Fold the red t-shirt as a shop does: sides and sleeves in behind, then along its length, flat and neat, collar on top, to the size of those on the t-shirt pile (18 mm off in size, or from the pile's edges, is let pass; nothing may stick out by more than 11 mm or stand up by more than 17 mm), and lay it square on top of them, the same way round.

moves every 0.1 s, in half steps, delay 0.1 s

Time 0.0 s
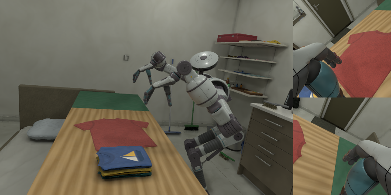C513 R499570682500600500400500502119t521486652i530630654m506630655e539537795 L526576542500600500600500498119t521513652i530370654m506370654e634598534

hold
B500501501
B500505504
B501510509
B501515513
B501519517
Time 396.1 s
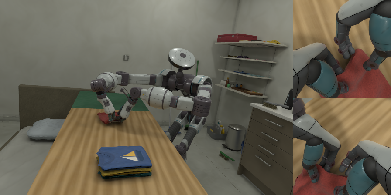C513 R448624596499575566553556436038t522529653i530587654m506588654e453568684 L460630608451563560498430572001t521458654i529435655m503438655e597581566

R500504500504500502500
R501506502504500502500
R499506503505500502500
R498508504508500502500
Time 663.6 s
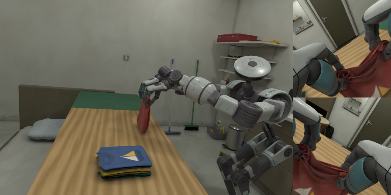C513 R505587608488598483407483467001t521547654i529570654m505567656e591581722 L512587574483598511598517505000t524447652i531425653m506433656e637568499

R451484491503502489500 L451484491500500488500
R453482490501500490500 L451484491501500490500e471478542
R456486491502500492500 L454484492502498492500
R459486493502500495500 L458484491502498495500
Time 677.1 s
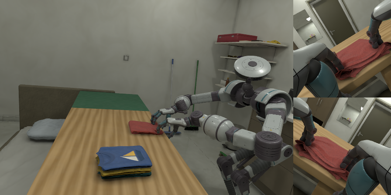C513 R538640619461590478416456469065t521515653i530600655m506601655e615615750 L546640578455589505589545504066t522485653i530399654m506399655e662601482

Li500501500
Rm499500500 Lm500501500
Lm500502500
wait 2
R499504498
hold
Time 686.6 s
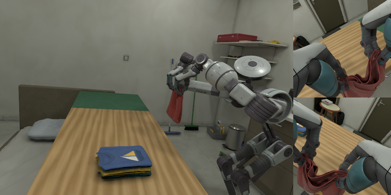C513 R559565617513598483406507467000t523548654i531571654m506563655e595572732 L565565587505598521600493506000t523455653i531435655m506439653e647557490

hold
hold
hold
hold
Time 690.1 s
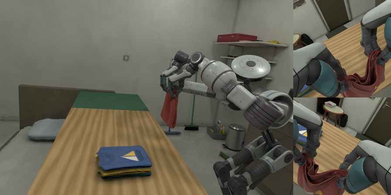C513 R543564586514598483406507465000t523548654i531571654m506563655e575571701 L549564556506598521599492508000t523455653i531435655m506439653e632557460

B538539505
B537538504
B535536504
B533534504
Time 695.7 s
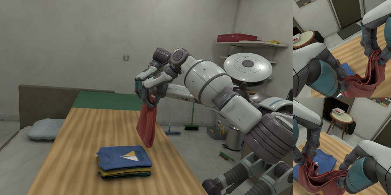C513 R506564514515598484408507461000t523548654i531571654m506563655e533571630 L513564484505598521599492512000t522455653i531435655m506439653e600557391

B503503501
B504504500
B504504500
B504504500
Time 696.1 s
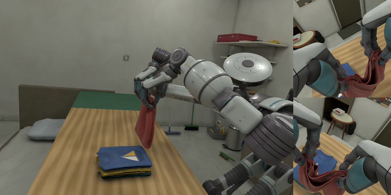C513 R505564512515598484408507461000t523548654i531571654m506563655e532571628 L512564482505598521599492512000t522455653i531435655m506439653e599557389

B503504501
B504504501
B504504500
B499499500
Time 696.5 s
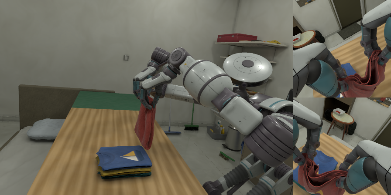C513 R504564509515598484408508461000t523548654i531571654m506563655e530571626 L511564480505598521599492512000t522455653i531435655m506439653e598557387

hold
hold
hold
hold
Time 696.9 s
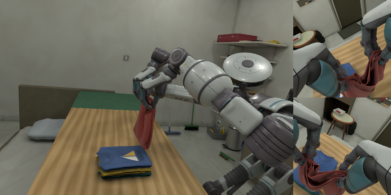C513 R504564510515598484408507461000t523548654i531571654m506563655e530571626 L511564481505598521599492512000t522455653i531435655m506439653e598557388

hold
hold
hold
hold
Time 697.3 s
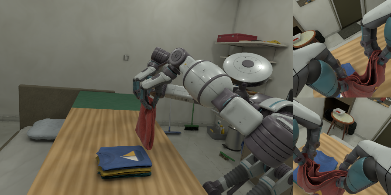C513 R504565509515598484408508461000t523548654i531571654m506563655e530571626 L511564480505598521599492513000t522455653i531435655m506439653e598557388

hold
hold
hold
hold
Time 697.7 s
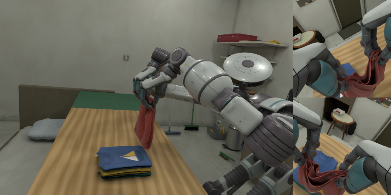C513 R504564510515598484408507461000t523548654i531571654m506563655e531571626 L511564480505598521599492512000t522455653i531435655m506439653e598557388

hold
hold
hold
B499499500
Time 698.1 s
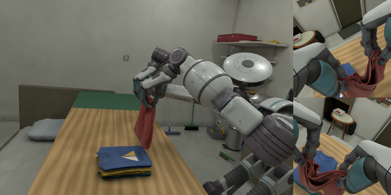C513 R504564510515598484408507461000t523548654i531571654m506563655e531571626 L511564480505598521599492512000t522455653i531435655m506439653e598557388

B497497500
B496496499
B496496499
B501501500
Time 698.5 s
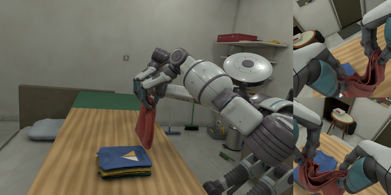C513 R504564511515598484408508461000t523548654i531571654m506563655e531571627 L512564481505598521599492512000t522455653i531435655m506439653e599557389

hold
hold
hold
hold
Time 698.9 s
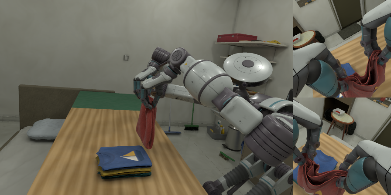C513 R504565510515598484408508461000t523548654i531571654m506563655e531571627 L511565481505598521599492512000t522455653i531435655m506439653e599557388

hold
hold
hold
hold
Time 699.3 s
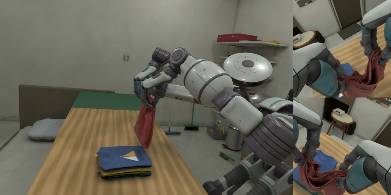C513 R505564511515598484408507461000t523548654i531571654m506563655e531571627 L512564481505598521599492512000t522455653i531435655m506439653e599557389

hold
hold
hold
hold
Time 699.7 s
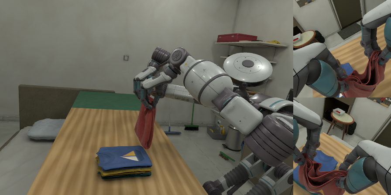C513 R504564510515598484408508461000t523548654i531571654m506563655e531571627 L512564481505598521599492512000t522455653i531435655m506439653e599557388

hold
hold
hold
hold
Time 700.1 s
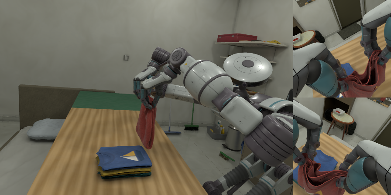C513 R504564510515598484408508461000t523548654i531571654m506563655e531571627 L512564481505598521599492512000t522455653i531435655m506439653e599557388

hold
hold
hold
hold
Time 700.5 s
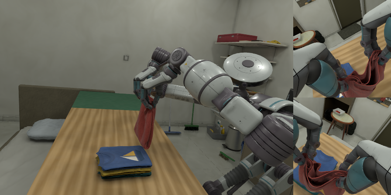C513 R504564510515598484408508461000t523548654i531571654m506563655e531571627 L512564481505598521599492512000t522455653i531435655m506439653e599557388

hold
hold
hold
hold
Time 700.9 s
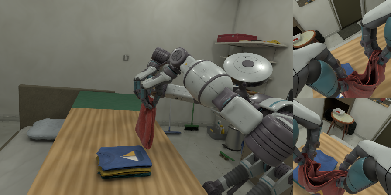C513 R504564510515598484408507461000t523548654i531571654m506563655e531571627 L512564481505598521599492512000t522455653i531435655m506439653e599557388

hold
hold
hold
hold
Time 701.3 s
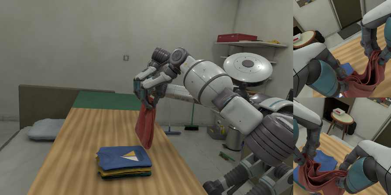C513 R504564510515598484408508461000t523548654i531571654m506563655e531571627 L512564481505598521599492512000t522455653i531435655m506439653e599557388

hold
R501500497500502500500 L502500496500502500500
R503500494 L505500493
R506500490503502501500 L506502487500502500500
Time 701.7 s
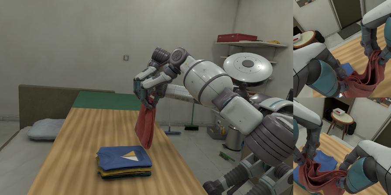C513 R504564510515598484408507462000t523548654i531571654m506563655e531571627 L512564481505598521599492512000t522455653i531435655m506439653e599557388

R507500489 L507502484
R506500487 L510502481499500498500
R508502486 L510500478t504463484
R509502483502498499500 L512500477497500499500
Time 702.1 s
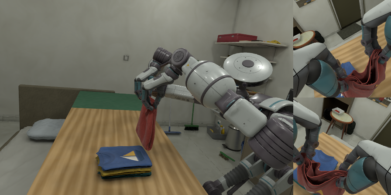C513 R506564508514598485408508462000t523548654i531571654m506563655e530571625 L513565478505598521599492511000t522455653i531435655m506439653e601558386

R510502481503498501500 L513502474
R510502478 L515502471497498499500
R511502480503498501500 L514502469
R511502480 L515502471
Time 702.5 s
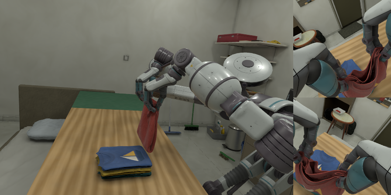C513 R508565504514598486408508462000t523548654i531571654m506563655e529570621 L516565472506598519599492512000t522455654i531435655m506439653e605559383

R511502480 L515502471497500499500
R511504480 L514502469e526496485
R510502481503498501500 L514502472497500499500
R511500482 L513502474
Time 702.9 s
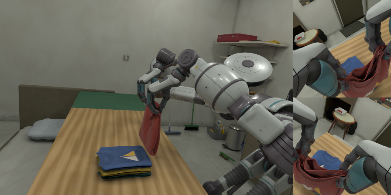C513 R510566500514598487408508461000t523548654i531571654m506563655e528570617 L519565466506598518599492512000t522455654i531435655m506439653e610559380

R509502483 L512504477499498498500
R507502484 L510502481
R505502488 L509500483497500499500
R504500491502500499500 L506500487497500499500
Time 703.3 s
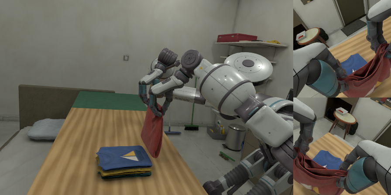C513 R512566497514598488409508460000t523548654i531571654m506563655e527569614 L522566461506598517599492513000t522455654i531435655m506439653e615560378

R505500493 L506500490
hold
hold
hold
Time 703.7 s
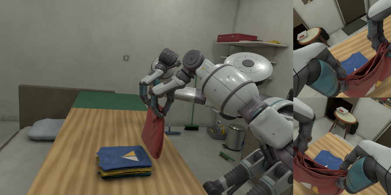C513 R513566495514598489409509460000t523548654i531571654m506563655e527568612 L523566459506598516599491514000t522455654i531435655m506439653e616560377

hold
hold
hold
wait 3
R500504500500498500500 L499504498
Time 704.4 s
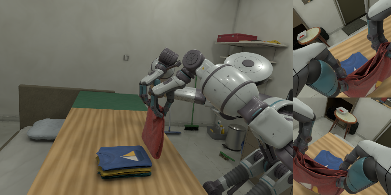C513 R513566495514598489409509460000t523548654i531571654m506563655e527568612 L523566459506598516599491514000t522455654i531435655m506439653e616560377

R497508499 L499508498
R496514498501498497500 L500514496501498497500
R495516496 L500516496502498495500
R495518496502498495500 L497518495502498495500
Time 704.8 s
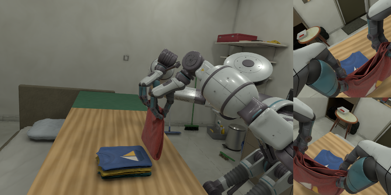C513 R512568495515598489409510459000t523548654i531571654m506563655e527569612 L523568459507598517598490514000t522455654i531435655m506439653e617560377

R494518497502498492500 L495518496502498495500
R491518496504498491500 L493518495502498492500
R488514495503500489500 L491516496504500486500
R484512495505500484500e497498490 L485512495505500484500
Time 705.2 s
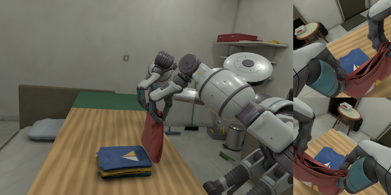C513 R511572494520598492410515458000t523548654i531571654m506563655e526572611 L522572458512598518598485515000t522455654i531435655m506439653e616562377

R479510496506498478500e497480490 L481510495506500478500e475492517
R475508493507498475500e498468488 L475508493507498475500
R472506491508500473500e496470477 L472506491508498473500
R470510492509500472500m501487493e496472472 L472510491508500473500
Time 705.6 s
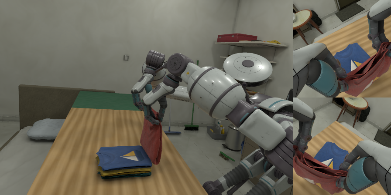C513 R507573493535593496414531459000t523548654i531571654m506563655e526568609 L519573457527593523594469515000t522455654i531435655m506439653e611561380

R467512491508500473500e497470474 L469510490508500473500
R467510491508500477500e498478476 L469510490507500475500
R470510492505500481500e495490466 L470512492505500481500
R470512492505500484500e498486476 L469512490505500484500
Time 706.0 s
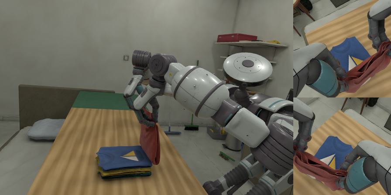C513 R502575492552585502422548461000t523549653i531571654m505562655e525563603 L513575455544585528587451512000t522455654i531435655m506439653e602561385

R469514490504500486500e499476478 L469512490503500485500
R469512490505500488500e499480473 L468514493504500486500
R470514492505500488500e498494471 L468514493503500489500
R470514492503500489500 L470514492501500490500
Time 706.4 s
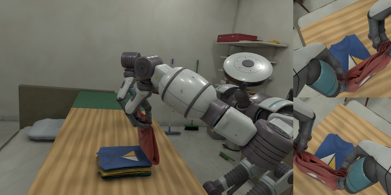C513 R496578490561579504427558463000t523549653i531571654m505562654e525560598 L507578453553579531581442510000t522455654i531435655m506439653e596561390

R470514492502500492500 L472514491502500492500
R473510492503500494500 L475510493503500494500e484496516
R478510494502500495500 L477512492502500495500e489486513
R481508495 L480508493500500496500e489480513
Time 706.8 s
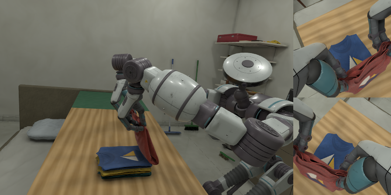C513 R490580488566575506431563464000t523549653i531571654m505561654e524560591 L502580452557575533577437509000t522455654i531435655m506439653e591562394

R484510495501500497500 L481508495e490486510
R485506495 L485506497e491492508
R488506495501500497500 L489506497502500499500e492498507
L494500497
